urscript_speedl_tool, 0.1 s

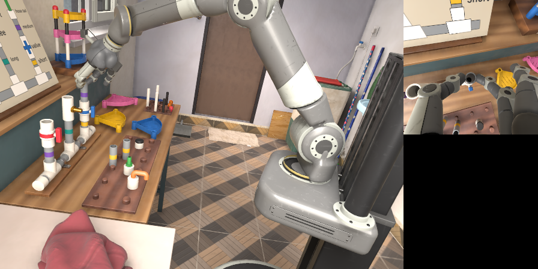R -361 313 982, -54 82 20, 29 -4 96, 20, tips 0 -23 175, 30 95 177, 0 20 178, -30 95 177. Base. Camera 544, 7 42 91, 99 -15 0

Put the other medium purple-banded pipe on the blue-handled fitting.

speedl(in_tool([0.003, -0.002, -0.004, 0.00, 0.00, 0.00]), a=5)
rq_move(216)
set_thumb([0.000, -0.012, 0.002])
set_index([0.000, 0.000, 0.000])
set_middle([0.000, 0.015, 0.003])
set_ring([0.000, 0.000, 0.000])
set_base([0.000, 0.000, 0.00])
